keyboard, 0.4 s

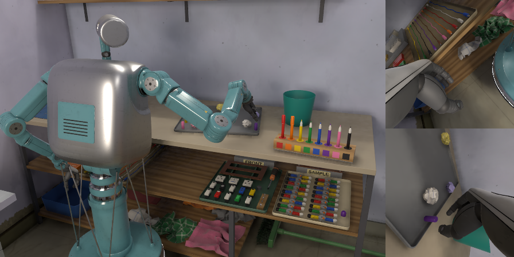R 281 624 1638, 50 86 -7, 14 -1 99, 16, tips 15 25 124, 15 69 126, 6 43 74. L -676 978 1634, -10 97 -24, -39 -26 -89, 46, tips 15 -16 124, 21 -77 125, 4 -77 125. Base. Camera 1456, -1 38 93, 100 4 0

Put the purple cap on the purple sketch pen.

R> d1 f12 k1
